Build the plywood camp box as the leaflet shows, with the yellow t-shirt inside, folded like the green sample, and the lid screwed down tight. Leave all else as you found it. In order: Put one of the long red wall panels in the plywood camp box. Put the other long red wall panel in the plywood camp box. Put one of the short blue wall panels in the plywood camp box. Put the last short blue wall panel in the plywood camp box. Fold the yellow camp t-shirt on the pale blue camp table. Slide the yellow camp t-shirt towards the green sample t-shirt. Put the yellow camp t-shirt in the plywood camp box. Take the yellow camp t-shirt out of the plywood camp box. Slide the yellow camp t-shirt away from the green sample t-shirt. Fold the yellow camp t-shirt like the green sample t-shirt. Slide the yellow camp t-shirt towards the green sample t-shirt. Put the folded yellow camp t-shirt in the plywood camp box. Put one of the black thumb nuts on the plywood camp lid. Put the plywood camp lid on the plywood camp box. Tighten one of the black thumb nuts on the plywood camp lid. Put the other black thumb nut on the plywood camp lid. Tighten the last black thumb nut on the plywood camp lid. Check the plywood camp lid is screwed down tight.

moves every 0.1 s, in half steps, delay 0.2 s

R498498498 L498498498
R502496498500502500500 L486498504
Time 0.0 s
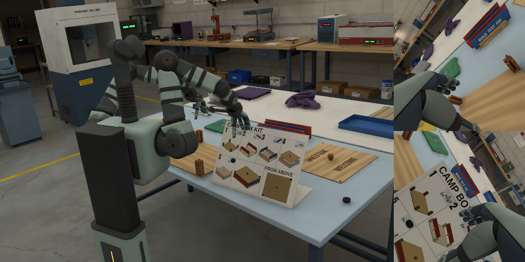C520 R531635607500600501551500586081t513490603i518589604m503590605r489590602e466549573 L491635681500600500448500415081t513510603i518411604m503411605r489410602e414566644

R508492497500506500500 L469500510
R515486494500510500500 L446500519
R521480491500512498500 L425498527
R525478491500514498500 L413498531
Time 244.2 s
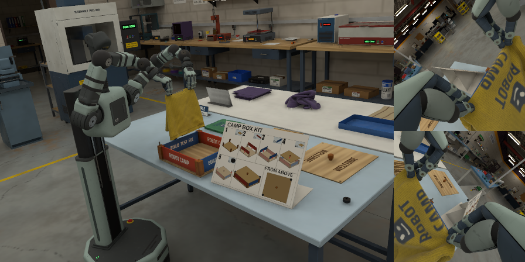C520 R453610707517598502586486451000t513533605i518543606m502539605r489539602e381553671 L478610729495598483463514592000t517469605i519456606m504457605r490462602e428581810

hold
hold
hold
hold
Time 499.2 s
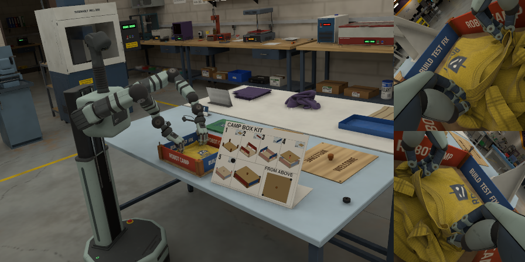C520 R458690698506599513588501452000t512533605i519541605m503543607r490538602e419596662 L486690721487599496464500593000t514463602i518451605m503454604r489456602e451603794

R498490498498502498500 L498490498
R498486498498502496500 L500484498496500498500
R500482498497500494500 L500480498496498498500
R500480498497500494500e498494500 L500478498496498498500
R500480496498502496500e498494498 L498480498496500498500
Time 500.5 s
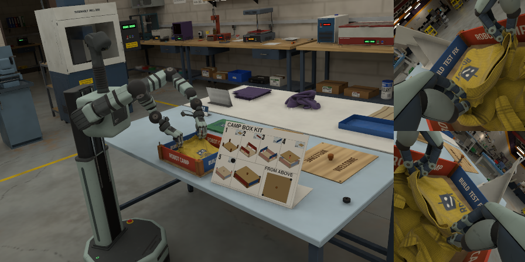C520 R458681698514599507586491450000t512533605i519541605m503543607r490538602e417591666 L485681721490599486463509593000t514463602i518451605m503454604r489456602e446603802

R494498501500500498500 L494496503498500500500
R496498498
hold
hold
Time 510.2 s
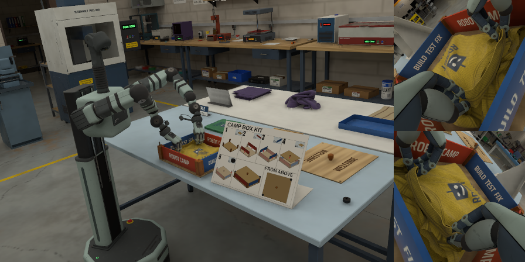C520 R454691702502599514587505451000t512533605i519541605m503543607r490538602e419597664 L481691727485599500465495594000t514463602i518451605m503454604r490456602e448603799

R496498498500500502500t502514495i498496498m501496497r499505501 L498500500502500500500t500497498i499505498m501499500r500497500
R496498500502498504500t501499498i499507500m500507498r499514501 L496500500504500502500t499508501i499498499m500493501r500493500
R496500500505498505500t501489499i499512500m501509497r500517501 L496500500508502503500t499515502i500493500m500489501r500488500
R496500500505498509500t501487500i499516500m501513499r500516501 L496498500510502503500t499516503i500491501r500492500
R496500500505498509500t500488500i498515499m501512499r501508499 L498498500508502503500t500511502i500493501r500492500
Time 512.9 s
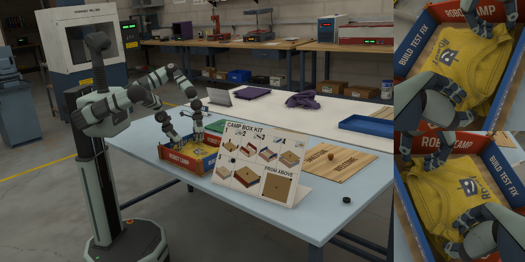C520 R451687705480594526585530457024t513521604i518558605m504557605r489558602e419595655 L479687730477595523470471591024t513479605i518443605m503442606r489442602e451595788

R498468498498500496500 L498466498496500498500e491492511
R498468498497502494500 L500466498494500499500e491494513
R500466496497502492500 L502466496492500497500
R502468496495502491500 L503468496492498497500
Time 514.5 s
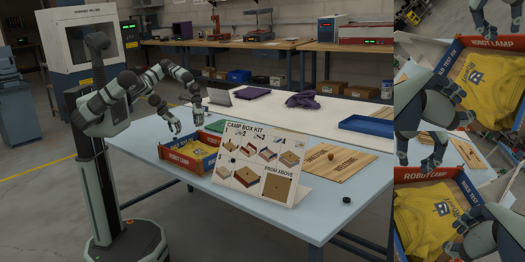C520 R454662702497598518588511453024t513521604i518558605m504557605r489558602e410578657 L482662727483598505466489594024t513479605i518443605m503442606r489442602e442589799

hold
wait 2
L496498498
hold
hold
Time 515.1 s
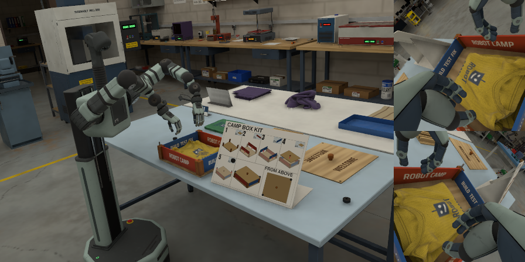C520 R454662702497599517588510453024t513521604i518558605m504557605r489558602e410577657 L482662727483598505466489594024t513479605i518443605m503442606r489442602e442589799

L498498498
hold
R498498496t500498500i500502500m500503500r500502500 Lt500501500i500498500m500499500r500499500
R502498484500498500500t500494500i500506500m500506500r500506500 L493498495500496498500t500505500i500495500m500495500r500495500
R508498465498496498500t500491500i500509500m500509500r500509500 L489498489500492496500t500508500i500492500m500492500r500492500
R513500442498494498500t500489500i500511500m500511500r500511500 L484498484500488496500t500511500i500490500m500490500r500489500
R517500427496492498500t500491500i500509500m500509500r500509500 L480498480500484496500t500511500i500490500m500490500r500490500
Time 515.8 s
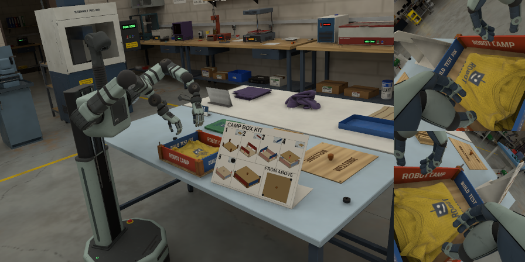C520 R455662700497599517588510454032t513517604i518562605m504561605r489562602e410577656 L482662726484599505464490593029t513481605i518440605m503440606r489439602e442589799

R521500419496492498500 L479498478501482494500
R521498419496490498500 L480498480501482494500t500504500
R519498419494490499500 L478500481499482494500
R519498421494492499500 L478498481499484494500
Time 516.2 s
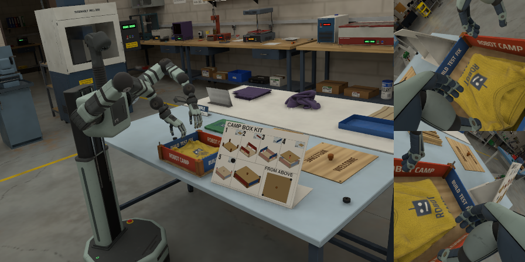C520 R459662684498599514591508459051t513508604i518572605m504571605r489572602e408577644 L478662722487599503453491588051t512493605i518429605m503429606r489428602e441588799

R521498421496492497500 L480498480499484494500
R521500419496492497500 L479498478499482494500
R519500419496492498500e479518444 L479498478502482496500
R521498419494490499500e477520446 L479498478502484496500
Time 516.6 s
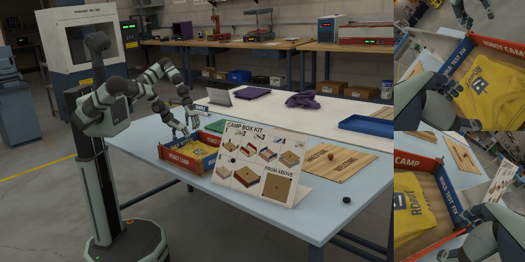C520 R464662667498600510594505465052t513507604i518572605m504572605r489572602e403578631 L474662718491600501442494581053t512494605i518428605m503428606r489428602e441587798

R521500421494490499500 L479500478501484494500
R519500421496492498500 L478498481499482494500
R521498421496492498500 L478498483499482494500
R521498421496490498500 L480498480499482494500
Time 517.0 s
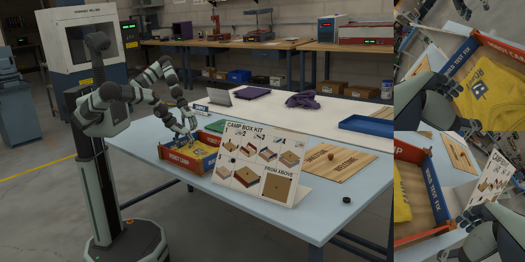C520 R469662649498600506596503472052t513507604i518572605m504572605r489572602e398581619 L470662713494600501432496573053t512494605i518428605m503428606r489428602e442583793

R521498421496490498500 L480500480501482494500
R519500423494492497500 L480498480502484496500
R515500438496494498500 L484498484500488496500e506488463
R511498456498496498500 L487498490500490496500e507494473
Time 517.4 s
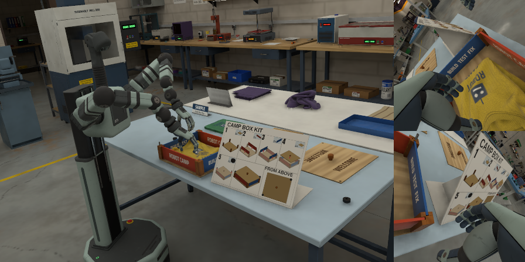C520 R474662632499600502598501478052t513507604i518572605m504572605r489572602e392584612 L466662709499600500422499563053t512494605i518428605m503428606r489428602e443578785

R504498481 L492500497e504498483
R500498496 Le501500494
hold
hold
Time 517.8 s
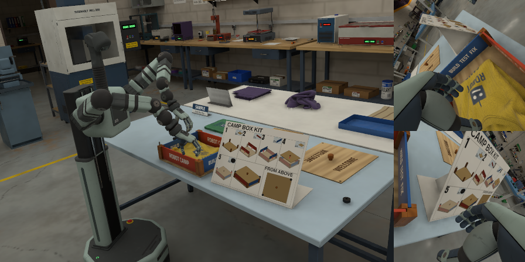C520 R476662624500600501598500481052t513507604i518572605m504572605r489572602e391586609 L464662707500600500419500558053t512494605i518428605m503428606r489428602e444576778

hold
hold
hold
L500500502
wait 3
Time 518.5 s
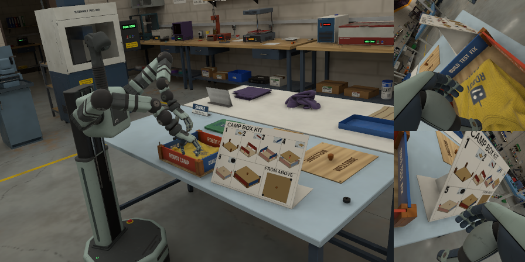C520 R476662624500600501598500481052t513507604i518572605m504572605r489572602e391586609 L465662707500600500419500559053t512494605i518428605m503428606r489428602e444576778

B502499499
B506494494
L498498500 B513487488
B520481481
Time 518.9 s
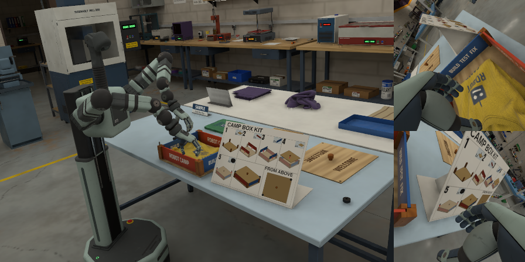C520 R476662623500600500598500480052t513507604i518572605m504572605r489572602e391586609 L465662707500600500419501559053t512494605i518428605m503428606r489428602e444576778

B527475475
B533468469
R498500498500498500500 B538463465
B541459461
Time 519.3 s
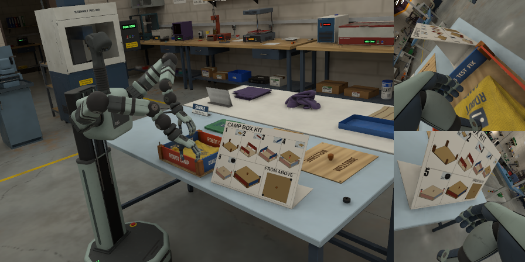C520 R476662604500600500597500474052t513507604i518572605m504572605r489572602e390586597 L470662688500600500423500564053t512494605i518428605m503428606r489428602e452576763

B544456457
B547453455
B548452454
B548451453
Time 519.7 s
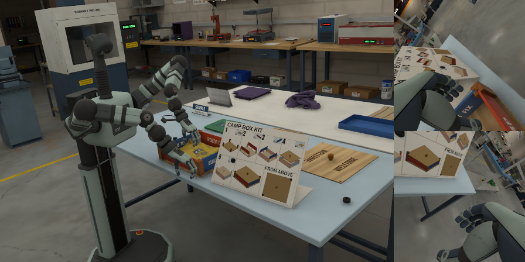C520 R471662566500600500593500463052t513507604i518572605m504572605r489572602e385586570 L475662650500600500431500573053t512494605i518428605m503428606r489428602e466576729

B548451453
B547453455
B545455457
B542458460
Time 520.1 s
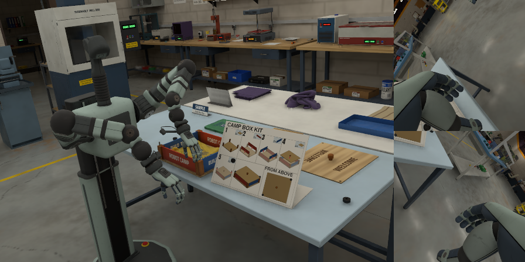C520 R460662522500600500587500451052t513507604i518572605m504572605r489572602e375586540 L476662605500600500442500582053t512494605i518428605m503428606r489428602e478576685

R498498502 B537463464
B533468468
B527474474
B521480480
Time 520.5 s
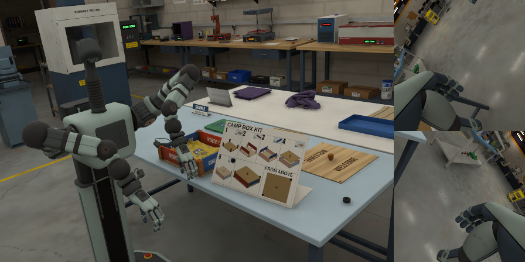C520 R446662488500600501581500441052t513507604i518572605m504572605r489572602e364586514 L472662568500600500452500588053t512494605i518428605m503428606r489428602e483576646

B515486486
B508493493
hold
B503500500
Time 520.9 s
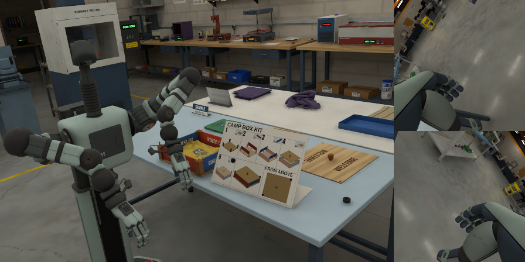C520 R438662472501600501577500436052t513507604i518572605m504572605r489572602e356586502 L468662551500600500457500590053t512494605i518428605m503428606r489428602e484576625

B506500500
B510500500
B513500500
B516500500
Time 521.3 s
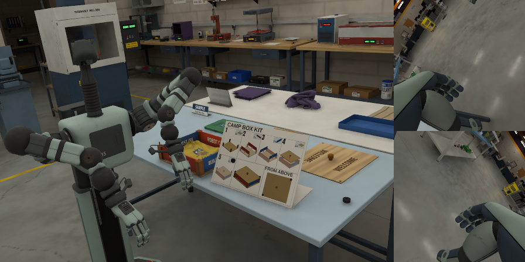C520 R439661472500600500577500436052t513507604i518572605m504572605r489572602e357586500 L469661551500600499457501590053t512494605i518428605m503428606r489428602e485576623

B519500500
B522500500
B525500500
B527500500
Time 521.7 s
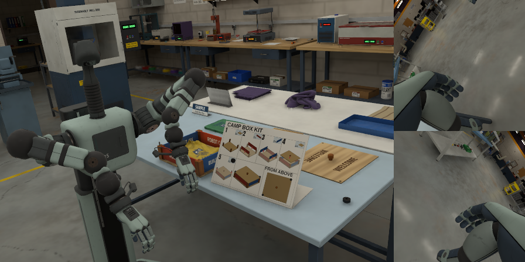C520 R444662466500600500577500436052t513507604i518572605m504572605r489572602e361586495 L474662544500600500457500590053t512494605i518428605m503428606r489428602e490576618

B530500500
B533500500
B536500500
B538500500
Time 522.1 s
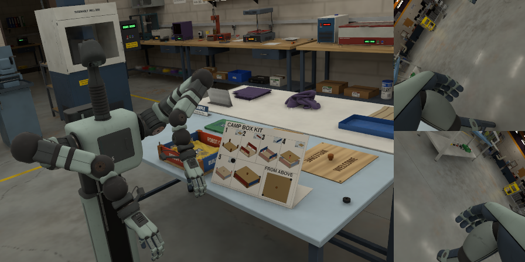C520 R452662457500600500577500436052t513507604i518572605m504572605r489572602e369586486 L482662535500600500457500590053t512494605i518428605m503428606r489428602e497576609

B540500500
B543500500
B546500500
B548500500
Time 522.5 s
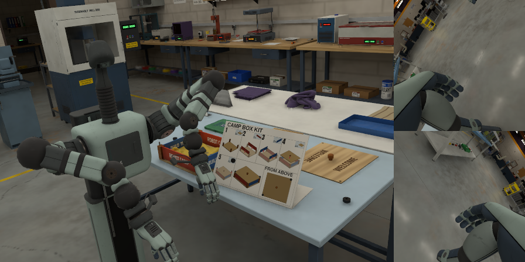C520 R463662444500600500577500436052t513507604i518572605m504572605r489572602e379586473 L493662522500600500457500590053t512494605i518428605m503428606r489428602e508576597

B549500500
B551500500
B552500499
B554500499
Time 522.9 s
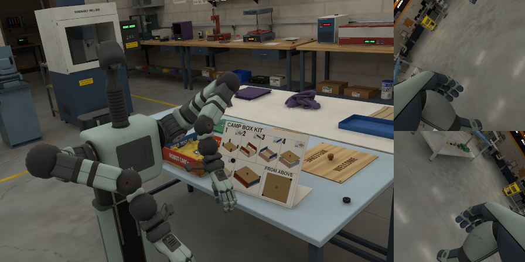C520 R477662428500600500577500436052t513507604i518572605m504572605r489572602e393586458 L507662506500600500457500590053t512494605i518428605m503428606r489428602e521576581

B555500500
B557500500
B557500500
B557500500
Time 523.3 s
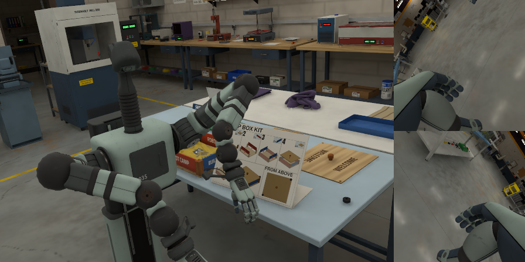C520 R492662410500600500577500436052t513507604i518572605m504572605r489572602e408586440 L522662488500600500457500590053t512494605i518428605m503428606r489428602e536576563

B559500500
B559500500
B560500500
B559500500
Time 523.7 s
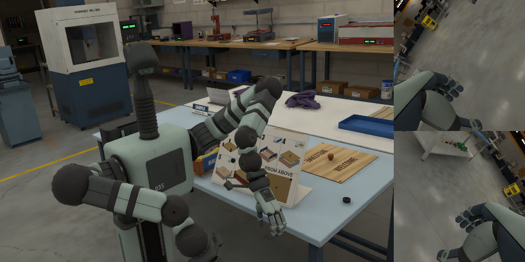C520 R508662390500600500577500436052t513507604i518572605m504572605r489572602e424586421 L538662469500600500457500590053t512494605i518428605m503428606r489428602e553576544

B559500500
B559500500
B560500499
B558500499
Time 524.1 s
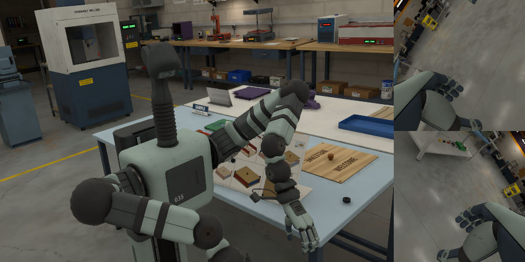C520 R525662371500600500577500436052t513507604i518572605m504572605r489572602e441586401 L555662449500600500457500590053t512494605i518428605m503428606r489428602e569576524

B558500500
B556500500
B555500500
B555500500
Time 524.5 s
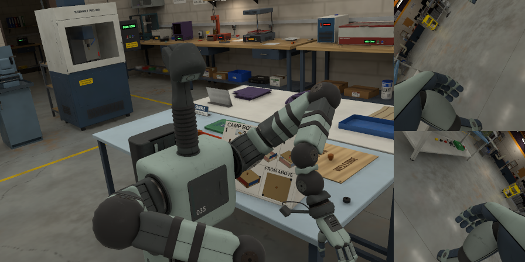C520 R541662351500600500577500436052t513507604i518572605m504572605r489572602e457586382 L571662430500600500457500590053t512494605i518428605m503428606r489428602e586576505

B554500500
B551500500
B549500500
B547500500
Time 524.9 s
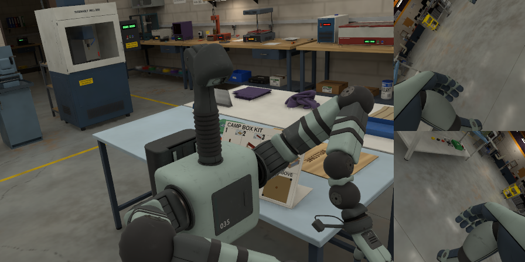C520 R556662333500600500577500436052t513507604i518572605m504572605r489572602e472586364 L587662412500600500457500591053t512494605i518428605m503428606r489428602e601576487

B545500500
B543500500
B541500500
B538500500
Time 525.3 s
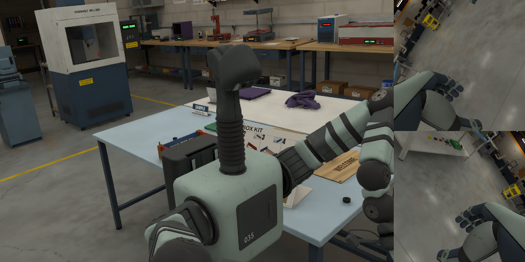C520 R569662318500600500577500436052t513507604i518572605m504572605r489572602e486586348 L600662396500600500457500590053t512494605i518428605m503428606r489428602e615576471

B536500500
B534500500
B531500499
B528500499
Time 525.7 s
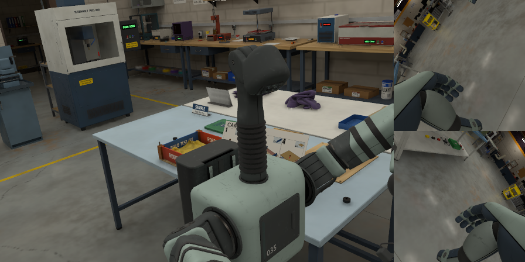C520 R580662305500600500577500436052t513507604i518572605m504572605r489572602e497586335 L610662384500600500457500590053t512494605i518428605m503428606r489428602e626576458

B525500500
B523500501
B520500500
B516500500
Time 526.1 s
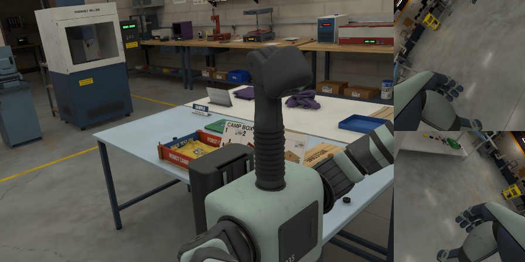C520 R588662296500600500577500436052t513507604i518572605m504572605r489572602e505586326 L618662374500600500458500591053t512494605i518428605m503428606r489428602e634576448

B513500500
B510500500
B507500500
hold
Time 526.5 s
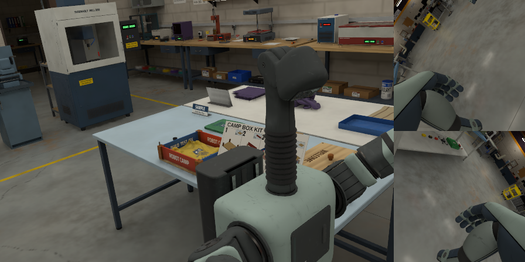C520 R592662291500600500577500436052t513507604i518572605m504572605r489572602e509586320 L622662369500600500458500591053t512494605i518428605m503428606r489428602e638576443

hold
hold
hold
B501500504
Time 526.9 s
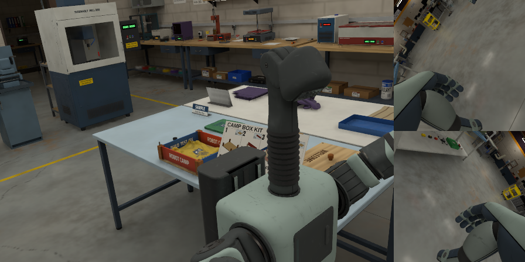C520 R593662290500600500577500436052t513507604i518572605m504572605r489572602e511586318 L623662368500600500457500591053t512494605i518428605m503428606r489428602e640576441

B504499510
B507498517
B509497524
B511497530
